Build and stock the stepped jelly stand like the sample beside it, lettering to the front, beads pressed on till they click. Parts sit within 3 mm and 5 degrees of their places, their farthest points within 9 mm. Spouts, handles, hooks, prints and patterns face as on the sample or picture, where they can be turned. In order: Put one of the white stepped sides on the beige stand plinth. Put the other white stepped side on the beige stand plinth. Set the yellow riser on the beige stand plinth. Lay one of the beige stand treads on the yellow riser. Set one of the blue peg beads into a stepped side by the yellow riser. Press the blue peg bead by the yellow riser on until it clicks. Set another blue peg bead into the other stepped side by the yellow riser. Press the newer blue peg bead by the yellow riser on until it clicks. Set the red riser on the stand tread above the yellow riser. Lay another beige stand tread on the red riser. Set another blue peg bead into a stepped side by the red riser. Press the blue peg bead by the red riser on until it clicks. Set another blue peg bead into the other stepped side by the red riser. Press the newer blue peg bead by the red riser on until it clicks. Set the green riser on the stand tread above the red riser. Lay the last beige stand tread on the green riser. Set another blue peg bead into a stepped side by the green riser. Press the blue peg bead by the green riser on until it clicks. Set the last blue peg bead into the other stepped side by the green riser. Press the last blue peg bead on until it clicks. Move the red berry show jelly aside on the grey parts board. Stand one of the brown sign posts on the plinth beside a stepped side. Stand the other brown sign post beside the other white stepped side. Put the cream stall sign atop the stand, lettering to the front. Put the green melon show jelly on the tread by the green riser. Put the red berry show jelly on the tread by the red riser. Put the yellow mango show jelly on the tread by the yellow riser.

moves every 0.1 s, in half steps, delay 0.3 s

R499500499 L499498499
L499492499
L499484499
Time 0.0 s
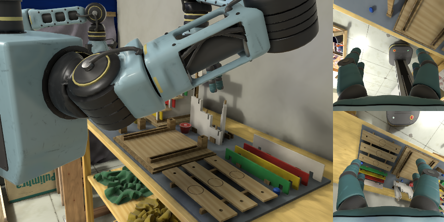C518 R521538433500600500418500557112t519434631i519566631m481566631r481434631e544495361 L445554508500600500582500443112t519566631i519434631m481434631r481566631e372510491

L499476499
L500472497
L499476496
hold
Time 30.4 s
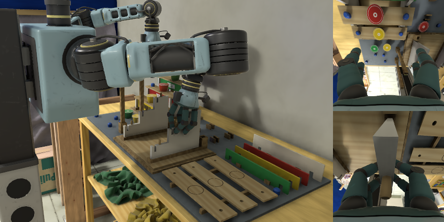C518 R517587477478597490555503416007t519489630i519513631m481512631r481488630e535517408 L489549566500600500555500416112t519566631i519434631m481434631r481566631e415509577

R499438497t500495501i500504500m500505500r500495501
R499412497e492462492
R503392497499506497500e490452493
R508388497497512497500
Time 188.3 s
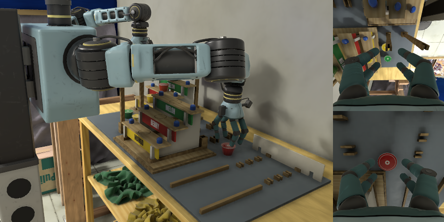C518 R559594485500600501554501416055t519464631i519535631m481535631r481465631e535518412 L478553546500600500414500449038t518527631i519473631m481473631r481527631e409509577

R457384458
R461392459
R464404463
R473424471
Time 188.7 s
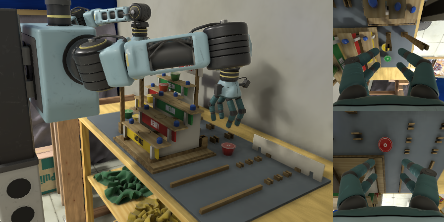C518 R553574478501600501554501416055t519464631i519535631m481535631r481465631e533510402 L478553546500600499414500449038t518527631i519473631m481473631r481527631e409509577

R480446481
R490470489
R493488495
hold
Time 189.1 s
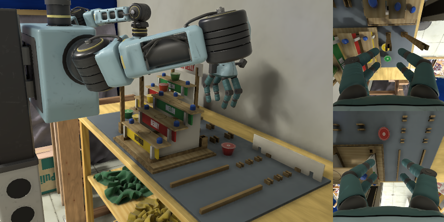C518 R547559472501600501554501416055t519464631i519535631m481535631r481465631e531506396 L478553546500600500414500449038t518527631i519473631m481473631r481527631e409509577

hold
hold
hold
hold
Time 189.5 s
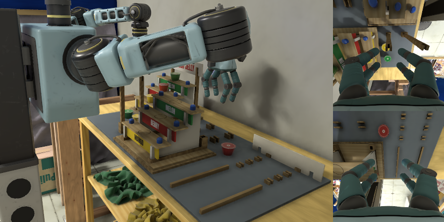C518 R546556471500600501554501416055t519464631i519535631m481535631r481465631e531506396 L478553546500600500414500449038t518527631i519473631m481473631r481527631e409509577

L497498501
hold
R498498499
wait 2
L498508499t500495500i500505500m500505500r500495500
L496520498
L496538498i500505500m500505500
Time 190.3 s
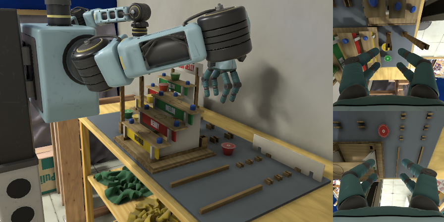C518 R546556471500600501554501416055t519464631i519535631m481535631r481465631e531506396 L478553546500600500414500449038t518527631i519473631m481473631r481527631e409509577

L496548498t500495500i500505500m500505500r500495500
L498546499t500496500i500505500m500505500r500495500
L498536499t500496500i500505500m500505500
L498520499t500496500i500505500m500505500r500495500
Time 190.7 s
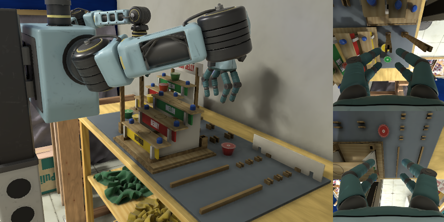C518 R546556471500600501554501416055t519464631i519535631m481535631r481465631e531506396 L478558546500600500414500449028t518522631i519478631m481478631r481522631e409511578

Lt500496500i500505500m500505500r500495500
Lt500496500i500505500m500505500
Lt500496500i500505500m500505500r500495500
Lt500496500i500505500m500505500r500495500
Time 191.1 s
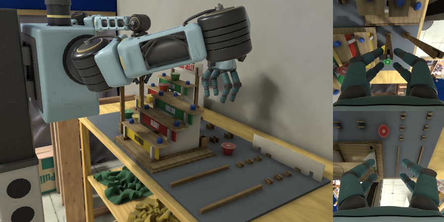C518 R546556471500600501554501416055t519464631i519535631m481535631r481465631e531506396 L478563546500600500414500449017t518517631i519484631m481483631r481517631e409512578

Lt500501500i500501500m500505500
Lt500501500i500500499m500505500r500495500
Lm500505500r500495500
Lm500505500
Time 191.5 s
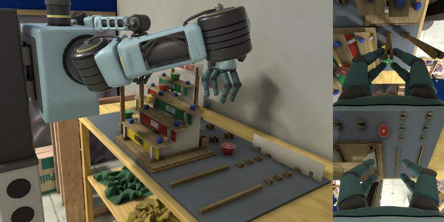C518 R546556471500600501554501416055t519464631i519535631m481535631r481465631e531506396 L478563546500600500414500449013t518514631i519486632m481489631r481512631e409512578

Lm500504500r500495500
Lt500496499i500506498m500505498r500496498
Lt500489496i500516494m500514493r500486493
Lt500483493i500524488m500522486r500478487
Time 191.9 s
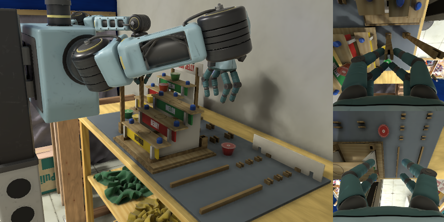C518 R546556471500600501554501416055t519464631i519535631m481535631r481465631e531506396 L478563546500600500414500449013t518515631i519486631m481494631r481507631e409513578

L498496499t500483492i500525487m500524485r500477486
L498484499i500525487r500477486
L499466497e502482496
L499434497
L502408501
L514400508
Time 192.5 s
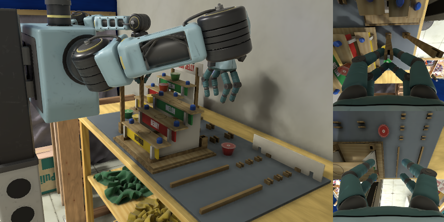C518 R546556471500600501554501416055t519464631i519535631m481535631r481465631e531506396 L478560546500600500414500449009t518513630i519487631m481495630r481506630e409512578

L533410519
L561436535500498500500
L587456546e570476478
L599474534e582478472
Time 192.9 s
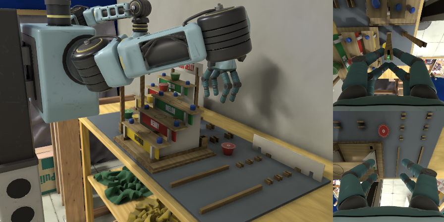C518 R546556471500600501554500416055t519464631i519535631m481535631r481465631e531506396 L480545547500600499414500449009t518513630i519487631m481495630r481506630e411506576

L597482507503498499500
L586488461
L574494425503496499500
L558512412
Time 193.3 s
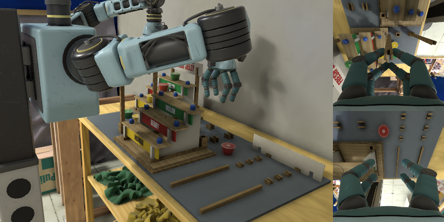C518 R546556472500600500554500416055t519464631i519535631m481535631r481465631e531506396 L496539553499600499414499448009t518513630i519487631m481495630r481506630e424502572

L543532420
L525546447
L511546474
L501532492
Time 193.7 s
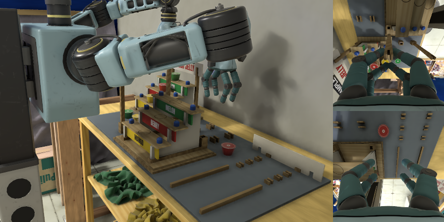C518 R546556471500600501554501416055t519464631i519535631m481535631r481465631e531506396 L507540541499600500415499447009t518513630i519487631m481495630r481506630e437501565

hold
hold
hold
hold
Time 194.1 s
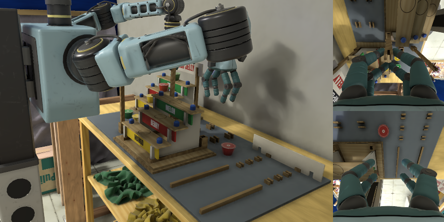C518 R546556471500600501554501416055t519464631i519535631m481535631r481465631e531506396 L509546537500600500415500447009t518513630i519487631m481495630r481506630e439503565

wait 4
L496502500501500498500
L496508500500500496500
L496512500
L496512500
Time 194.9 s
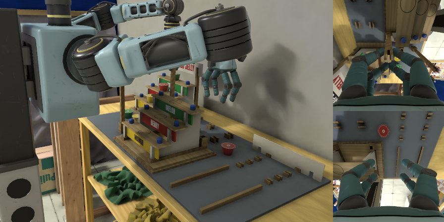C518 R546556471500600501554501416055t519464631i519535631m481535631r481465631e531506396 L509546537500600500415500447009t518513630i519487631m481495630r481506630e439503565

L498512499
L498512499
L498512499
L496512500e501498498
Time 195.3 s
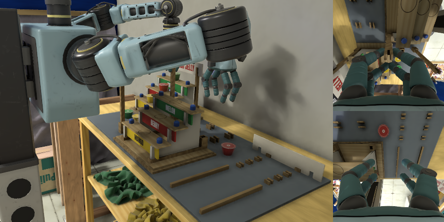C518 R546556471500600501554501416055t519464631i519535631m481535631r481465631e531506396 L509548537502600500415501447009t518513630i519487631m481495630r481506630e438504566

Re499494506 L497514501
L497516501
L498516499
L497520501
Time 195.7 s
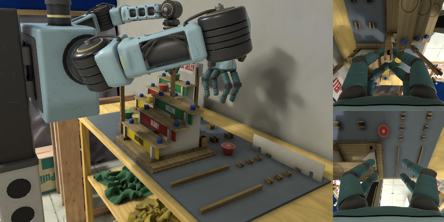C518 R546556471500600501554501416055t519464631i519535631m481535631r481465631e531506396 L509550537502600500415501447009t518513630i519487631m481495630r481506630e437504566

L497520501t500486494i500526486
L497522501
L497522501
L497522501
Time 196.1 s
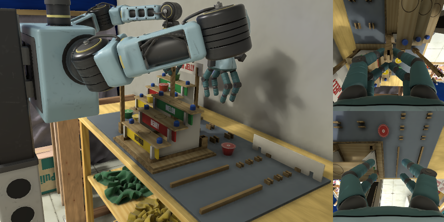C518 R546556471500600501554501416055t519464631i519535631m481535631r481465631e531505396 L509552537502600500415502447009t518513630i519487630m481495630r481506630e437504567

L497520501
L497520501
L497520501
L497522501
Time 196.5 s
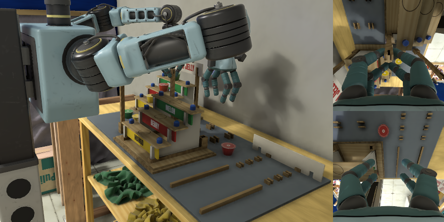C518 R546556471500600501554501416055t519464631i519535631m481535631r481465631e531505396 L509554537502600499415502447009t518513630i519488630m481495630r481506630e437505567

L497522501
L498522499
L498520499
L498520499
